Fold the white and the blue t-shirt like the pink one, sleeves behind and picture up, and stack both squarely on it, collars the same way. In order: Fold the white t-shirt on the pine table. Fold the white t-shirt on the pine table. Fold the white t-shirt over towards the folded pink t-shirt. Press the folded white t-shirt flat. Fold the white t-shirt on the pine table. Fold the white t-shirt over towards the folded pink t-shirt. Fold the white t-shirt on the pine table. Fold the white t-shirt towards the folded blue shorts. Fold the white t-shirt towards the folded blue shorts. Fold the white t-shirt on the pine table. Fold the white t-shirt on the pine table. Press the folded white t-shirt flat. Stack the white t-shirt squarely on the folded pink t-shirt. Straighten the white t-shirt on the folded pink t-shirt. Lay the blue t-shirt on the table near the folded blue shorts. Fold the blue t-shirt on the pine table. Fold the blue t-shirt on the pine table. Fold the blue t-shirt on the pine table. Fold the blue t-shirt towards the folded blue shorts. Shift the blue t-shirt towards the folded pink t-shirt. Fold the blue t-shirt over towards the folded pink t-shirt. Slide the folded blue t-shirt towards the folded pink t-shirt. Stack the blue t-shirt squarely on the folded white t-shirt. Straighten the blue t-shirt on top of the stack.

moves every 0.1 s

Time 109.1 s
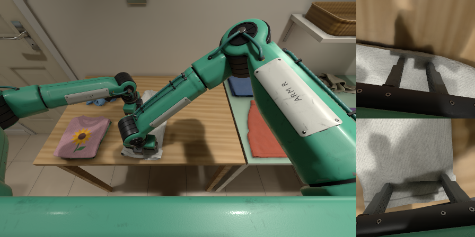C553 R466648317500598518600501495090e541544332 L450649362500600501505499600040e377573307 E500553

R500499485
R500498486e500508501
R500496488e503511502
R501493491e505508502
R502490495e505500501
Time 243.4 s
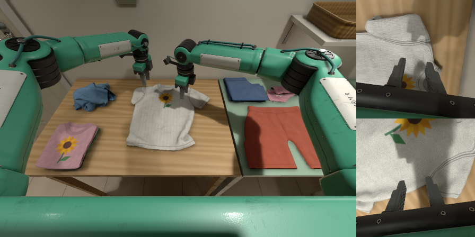C553 R507625377500600501540499592036e589559332 L459628406500600500528500596036e411552328 E500553

R484493457499517500504 L504495492499513500504
R483494460499517500500 L504496493500514500500
R483496463499517500500 L504497494500515500500
R482498465499517500500 L504497494500515500500
R482500467499517500500e491501502 L504498494500516500500
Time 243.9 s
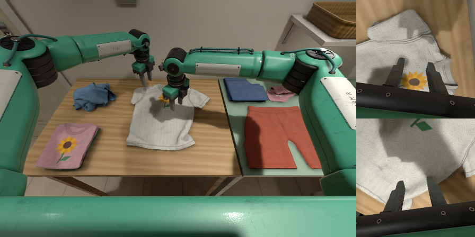C553 R498623358500600500567500575040e589559333 L461627403500600500552500585040e409551327 E500553

R481501468499517500500e487500503 L504499494500516500500
R481502468500517500500 L504500495500516500500
R481504469500516500500 L504500495500517500500
R480503472500516500500 L503498495500517500500
R480505473499515500500 L503499495500517500500
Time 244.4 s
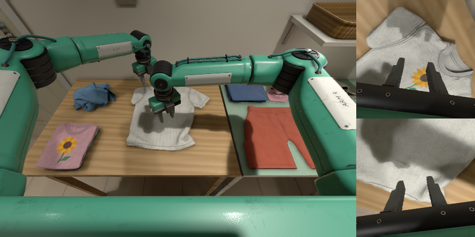C553 R488625342500600500586499551040e582560334 L463627401500600500576500565040e408551327 E500553

R480507475499515500500 L503499495500517500500
R481508477500515500500 L503499496500517500500
R480508478500514500500 L503499496500517500500
R480509480500513500500e480508501 L503499496500517500500
R480511482500513500500e480506501 L503499497500517500500
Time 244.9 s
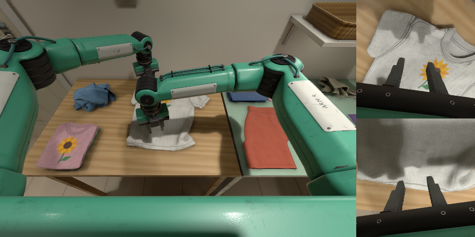C553 R478631330500600500596500527040e571564335 L464627399500600500593500538040e408552327 E500553

R480512484500513500500 L503499497500516500500
R480513485500512500500 L504499497500516500500
R480513487500511501500 L503497498500517500500
R481513489500511501500 L503499497500517501500
R485511492500509500500 L502499498500513501500
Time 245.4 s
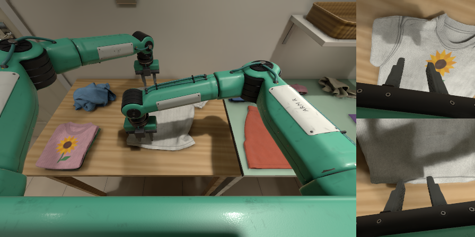C553 R467637324500600500600500506040e560569334 L465627398500600500600500508040e408552327 E500553

R489508495500506500500 L502499499500509500500
R495505497500503500500 L501499499500505500500
R499501499
hold
L501498499
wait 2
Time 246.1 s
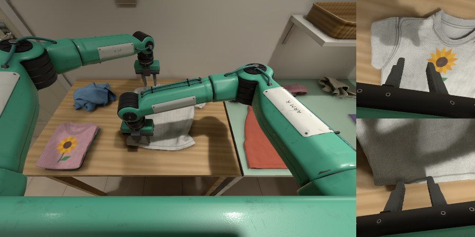C553 R465639323500600500600500502040e556571334 L466627398500600500600500502040e408552327 E500553

hold
R501499500 L502499499
hold
L501499499
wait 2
R500506499
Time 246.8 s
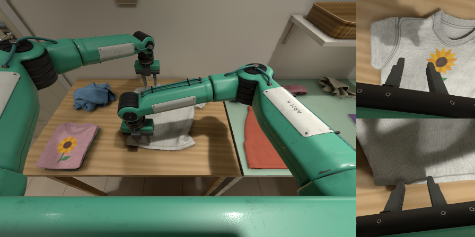C553 R465639323500600500600500502040e557571334 L466627399500600500600500502040e408552327 E500553

R499512498
R499516497
R499514497
R500508499
R500502500
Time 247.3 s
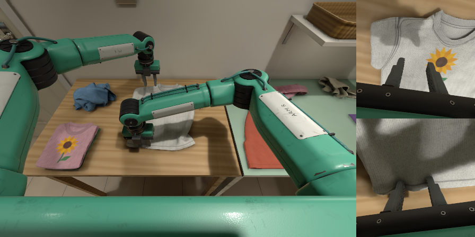C553 R464646323500600500600500502040e555575333 L466627399500600500600500502040e408552327 E500553

R501500499
hold
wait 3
R501501499
R501502499
R501502499
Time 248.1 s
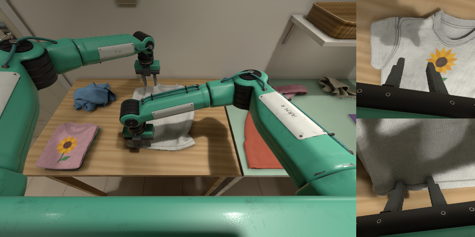C553 R464647323500600500600500502040e555575333 L466627399500600500600500502040e408552327 E500553

R500501499
R500501499
R501501499
R501502499
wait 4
R501501499500500500494
hold
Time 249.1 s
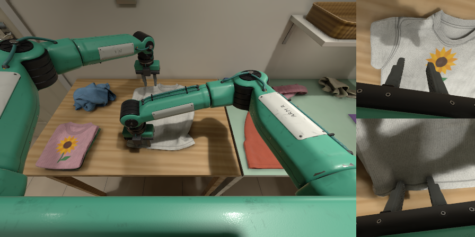C553 R464647323500600500600500502035e555575333 L466627399500600500600500502040e408552327 E500553

R501502499
hold
R501502499500500500495
hold
R501502499500500499497
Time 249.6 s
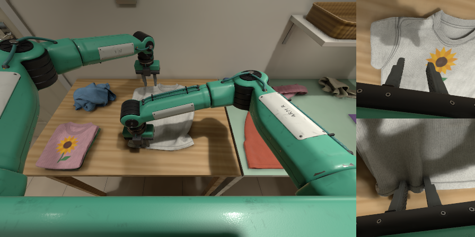C553 R464647323499600500600501502027e556576333 L466627399500600500600500502040e408552327 E500553

hold
R501502499500500500497
hold
R502501499500500500497
hold
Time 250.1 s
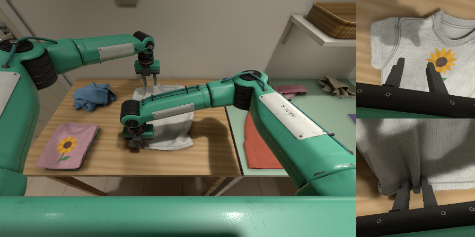C553 R464647323499600500600501502021e556576333 L466627399500600500600500502040e408552327 E500553

R501502500500500499497
hold
R501502499
hold
hold
hold
hold
hold
hold
hold
hold
R501501499
hold
R501502499
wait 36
R501502499500500500494
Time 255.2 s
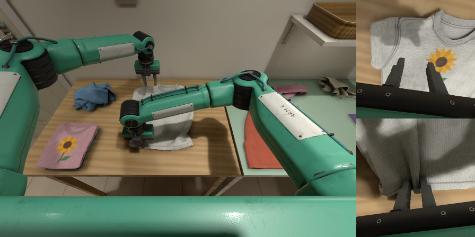C553 R464647323500600500600500502018e555575333 L466627399500600500600500502040e408552327 E500553

hold
hold
hold
R502502499500500500496
hold
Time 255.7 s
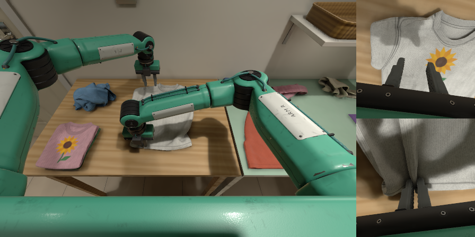C553 R464647323500600500600500502008e555576333 L466627399500600500600500502040e408552327 E500553

R501502499500500500497
hold
hold
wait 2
R501502499500500499490
hold
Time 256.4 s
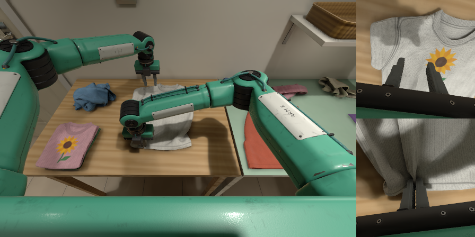C553 R464647323500600501600500502003e555576333 L466627399500600500600500502040e408552327 E500553

hold
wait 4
R502501499 L500502501
R502500498 L500505502
R502499496 L500509504
R501497493 L499512505
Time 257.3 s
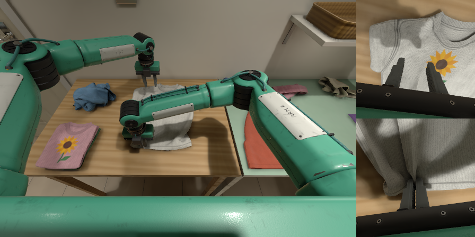C553 R464647322500600501600500502003e555575333 L465629400500600500600500502040e410554327 E500553

R501497489 L499513505
R501498486 L500512504
R500499484 L500509503
R500499483 L500508502
R500499483 L500505502
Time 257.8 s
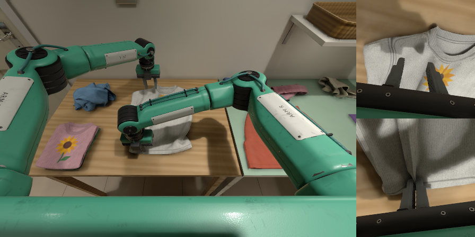C553 R464646315500600501600500502003e554576332 L465635402500600500600500502040e412558328 E500553

R500499484 L501503501
R500499486 L501501500
R500499490
R500499494
hold
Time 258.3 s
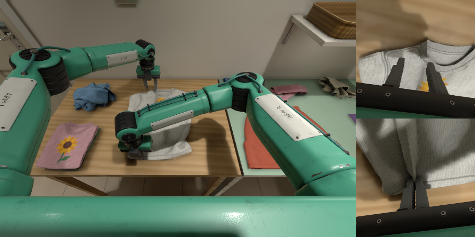C553 R464646310500600501600500502003e553577332 L465637403500600500600500502040e413559328 E500553

hold
hold
L498501498
L495504498
L492509497
L491512497
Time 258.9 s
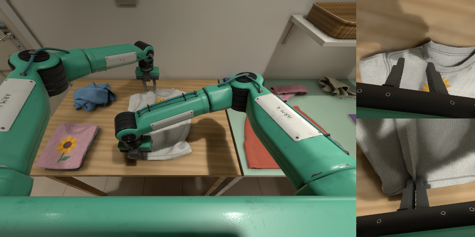C553 R464646310500600501600500502003e553577332 L463639403500600500600500502040e411560328 E500553

L493514497
L497514498
L500512499
L501509499
hold
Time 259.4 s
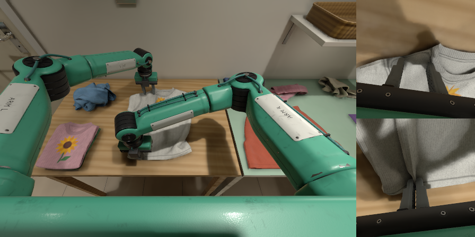C553 R464646310500600501600500502003e553577332 L461646402500600500600500502040e411564327 E500553

hold
L501499499
L501499499
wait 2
L501500499
L501501499
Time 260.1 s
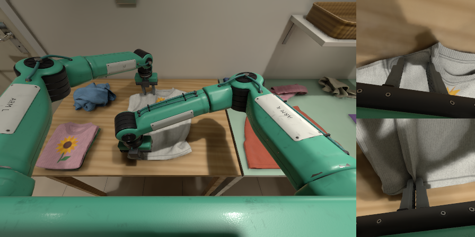C553 R464646310500600501600500502003e553577332 L461647402500600500600500502040e411564328 E500553

L501502499
L500502499
L500503499
hold
hold
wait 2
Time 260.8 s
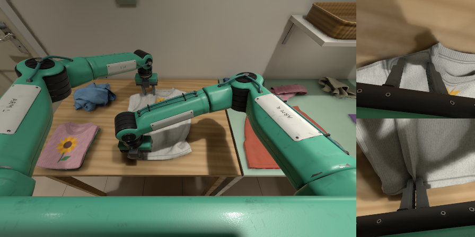C553 R464646310500600501600500502003e553577332 L461647402500600500600500502040e411564328 E500553

L501502498
hold
hold
hold
L500502499500500500494
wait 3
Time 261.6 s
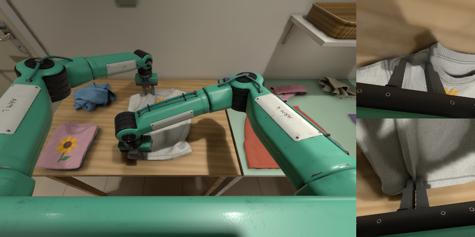C553 R464646310500600501600500502003e553577332 L461647403501600500600499503034e411564328 E500553

L500502498500500501495
hold
L500503499500500500497
hold
L500502498
hold
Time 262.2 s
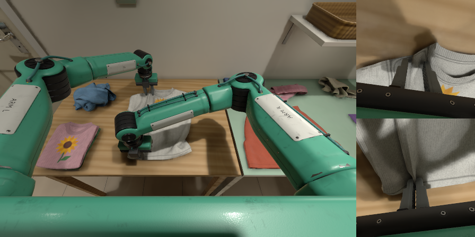C553 R464646310500600501600500502003e553577332 L461647403501600501600499503027e411564328 E500553

L500503499499501501497
hold
L500502498500500501497
hold
hold
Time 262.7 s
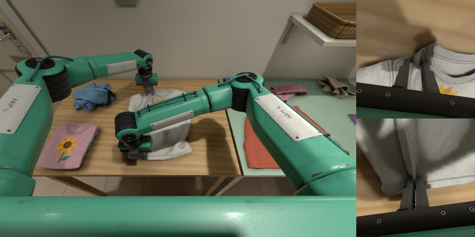C553 R464646310500600501600500502003e553577332 L461647402500600500600500502021e411564328 E500553

L500503498500500500500
L500503499500500500497
L500502498500500500497
L500502498500500501497
hold
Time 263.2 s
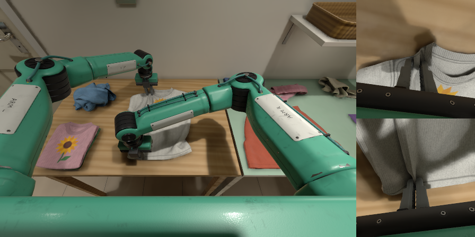C553 R464646310500600501600500502003e553577332 L461647402500600501600500502016e411564328 E500553

hold
hold
L500503499499500500496
hold
L499502499500500500500
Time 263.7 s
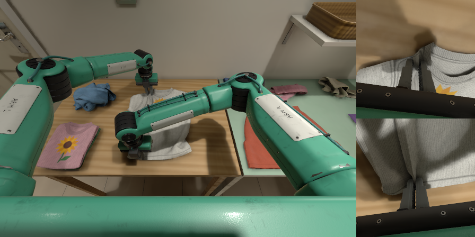C553 R464646310500600501600500502003e553577332 L461647403500600500600500502012e412565328 E500553

hold
L500502499500500500496
hold
L500503498500500501497
hold
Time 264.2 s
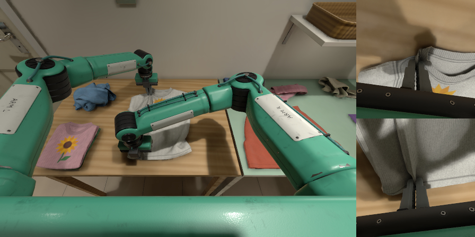C553 R464646310500600501600500502003e553577332 L461647402500600500600500502004e411565328 E500553

hold
L499502499
hold
L500502498500500500490
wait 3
L500503499
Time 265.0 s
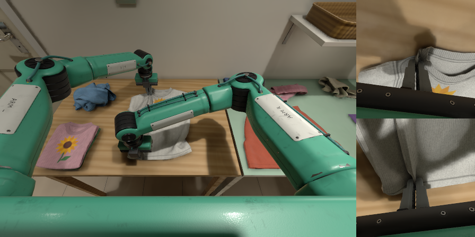C553 R464646310500600501600500502003e553577332 L461647402500600500600500502004e411564328 E500553

hold
hold
R501492500 L500495499
R501483500499500501500e502489502 L499485499
R501473499 L500472499
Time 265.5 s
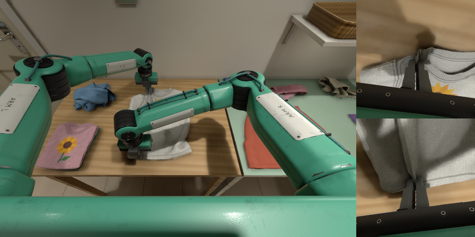C553 R464643310500600500600500502003e553575332 L461645402500600500600500502004e411563327 E500553

R501466498 L501462499500499500500
R501462499500499500500 L502459499
R502461500 L502459499499499501500
R504461500500499500500 L503460499
R505461499 L505460499500499500500
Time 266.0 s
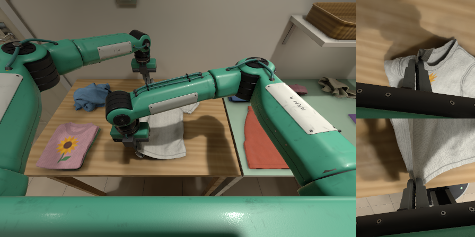C553 R465624310499600500600501503003e555565334 L461625402499600499600501504004e409553327 E500553

R507461498 L506460499
R508461498500499500500e506477501 L507460499e505491501
R509462498 L508461499500499500500e509481501
R509461499500499500500 L507462499e509478500
R511461499500499500500 L506460499500499500500
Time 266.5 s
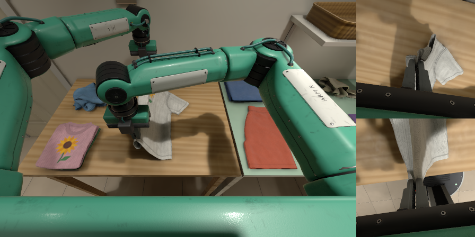C553 R468603309499600499600501505003e558553335 L464604402500600500600500505004e410542326 E500553

R512462498500498500500 L505462498500499500500
R514463499500498499500 L503463498500498500500
R515464499500497499500 L501463498500497500500
R518465499500496500500 L500464497500495500500
R521466499500494500500 L498465495500494500500
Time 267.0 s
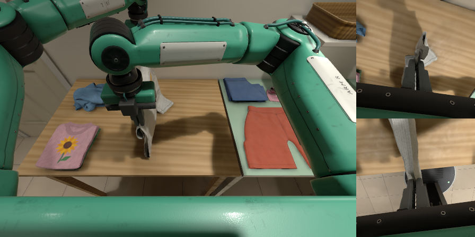C553 R476584309500600499600500509003e565543334 L465585402500600500599500510004e412533325 E500553

R524467499500492500500e521480496 L497466494500493500500
R525469499500491500500e526471493 L496468493500491500500
R526470499500490500500e528473492 L495469491500490500500
R528472499500489500500e530477491 L495471490500489500500
R530475499500488500500e532478489 L494474489500488500500
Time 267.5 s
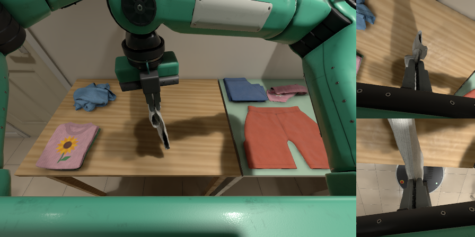C553 R489568310499600500596501526003e578530331 L463569398500600500596500526004e410525322 E500553

R533478499500487500500e533487490 L493478488500486500500
R535484499500485500500e534494490 L491483485500484501500
R536489500500483500500e537495488 L491489481500483500500
R535494501500482500500e536499488 L490494477499483500500
R534496503499483500500e533505489 L489495474499483500500
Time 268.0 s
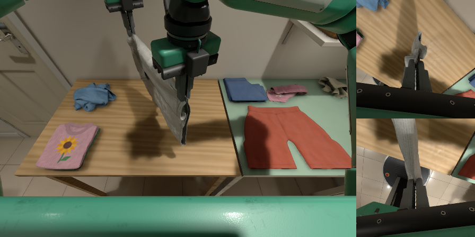C553 R507560310499600499585501552003e597525325 L458561390500600499585501553004e401520317 E500553

R532498505499483499500e533502487 L489496471499483500500
R531498506499482500500e532502486 L489497468498482500500
R530498506498482500500e530504486 L489497466498482501500
R530497506498483500500e529501484 L490497465498483501500
R528498506498483501500e525505486 L490498463497483501500
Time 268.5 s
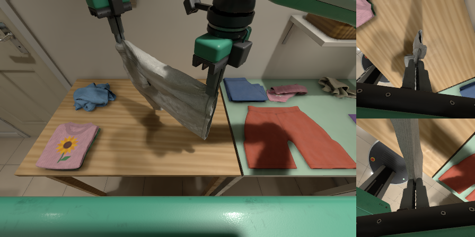C553 R523559315500600496564503576003e614526318 L452560373499600497564503577004e388518308 E500553

R525498505498483501500e522509489 L490498462497483500500
R523499505498483501500e519506489 L491498461497483501500
R521499505498483501500e518500487 L492498460497483501500
R517499503498484501500e512502491 L494498459497484501500
R513499500498486501500e508506495 L495499459497486501500
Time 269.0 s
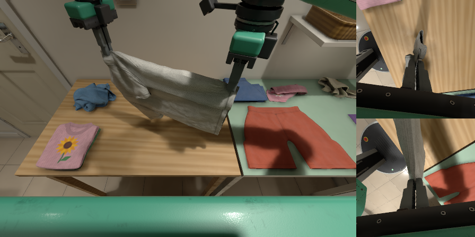C553 R535559318499600492538508592003e625528312 L448560353500600492538507592003e377516298 E500553

R509499499498487501500e506501495 L496499459497487501500
R507499497498487501500e506495493 L497499460497487501500
R506499494498488501500e505497495 L498499459497488501500
R505500492498489501500e504503498 L498499459497489501500
R505500491498489501500e504505499 L499499459497489502500
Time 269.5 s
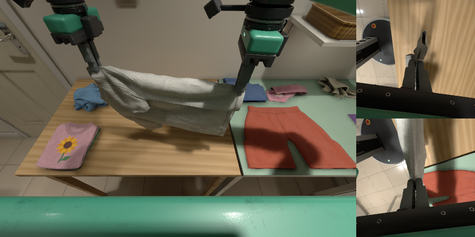C553 R539559316500599487516512598003e628528309 L447560332500599488516512598003e369515288 E500553

R504500491497490502500 L499499459497490502500
R503500489497491502500 L500499459497491501500
R503501488498492501500 L500500461497492501500e491498485
R502500489498494501500 L499500468497494501500e493497488
R501500492498496501500 L500499476498496501500
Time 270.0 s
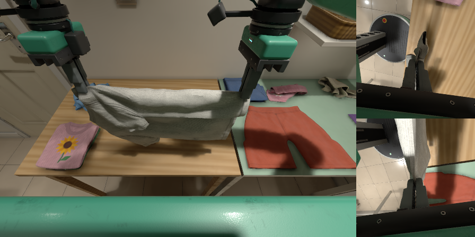C553 R540560312500599483501517599003e630530309 L446560312500599483500517599003e364514280 E500553

R500500496 L500499487
R500500498500499500500
hold
hold
hold
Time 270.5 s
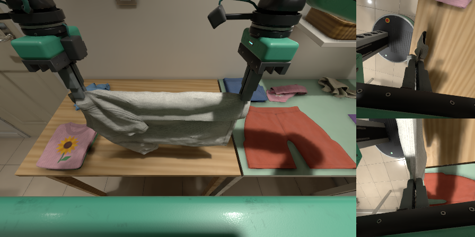C553 R540560311500598482499518598003e630530309 L446560309500598482499518598003e363514279 E500553

hold
hold
hold
R500499498
L501499498500499500500
